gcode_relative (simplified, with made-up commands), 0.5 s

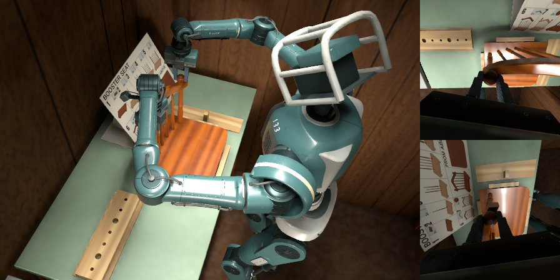R 539 -160 319, 1 0 -100, -95 -32 -1, 28. L 492 109 320, 0 -1 -100, -7 -100 1, 29. Base. Camera 35 763 1302, 22 -57 -79, -89 -44 7

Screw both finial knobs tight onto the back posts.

T1 G91 G1 X0.0 Y0.0 Z0.0 A0.0 B0.0 C0.0 S0.0
T2 G91 G1 X-0.1 Y0.8 Z-1.0 A0.6 B-0.3 C-53.6 S0.2
